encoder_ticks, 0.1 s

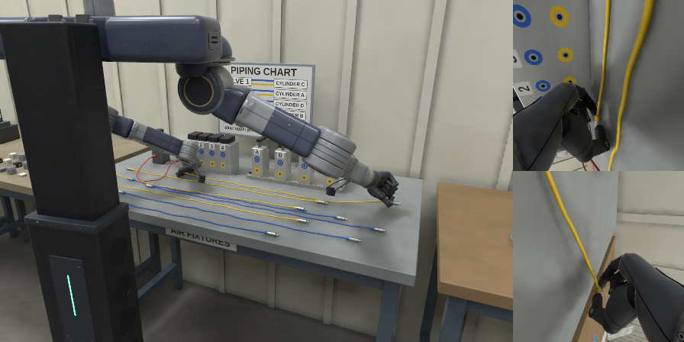R joints 87 64 -106 69 1 -41 27, 440 -680 885, -13 -75 -65, 99 -17 0, 2, tips 17 34 106, 19 58 107, 6 44 64, -10 43 56, -22 42 51. L joints 8 61 -105 59 7 -72 48, 619 117 851, 27 71 -64, -93 36 0, 8, tips 17 -30 105, 18 -62 106, 6 -43 73, -10 -40 65, -21 -39 58. Torso joints 647. Base. Camera -701 -522 1366, 92 23 -33, 24 -97 0
3041,2779,839,2838,2064,1584,2351,2,17,34,106,19,58,107,6,44,64,-10,43,56,-22,42,51,2136,2740,848,2722,2125,1224,2595,8,17,-30,105,18,-62,106,6,-43,73,-10,-40,65,-21,-39,58,647,0,0,2048

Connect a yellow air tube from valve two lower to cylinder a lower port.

3042,2780,839,2839,2064,1584,2351,0,18,38,105,19,53,105,6,44,64,-11,43,56,-22,41,51,2139,2743,850,2727,2127,1221,2592,0,18,-37,103,19,-55,104,6,-43,70,-10,-40,62,-20,-39,55,647,0,0,2048
